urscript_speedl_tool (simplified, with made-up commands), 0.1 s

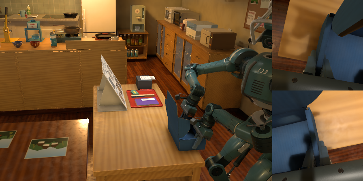R 277 730 1241, -34 94 -5, -15 0 99, 9. L 308 741 1033, -35 94 -5, -16 -1 99, 10. Base. Camera 847, 1 40 92, 100 -3 0

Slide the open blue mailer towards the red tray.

right: speedl(in_tool([0.000, 0.000, 0.000, 0.00, 0.00, 0.00]), a=5)
right: rq_move(238)
left: speedl(in_tool([-0.014, 0.003, 0.019, 0.00, 0.00, 0.00]), a=5)
left: rq_move(237)
set_base([0.000, 0.000, 0.00])
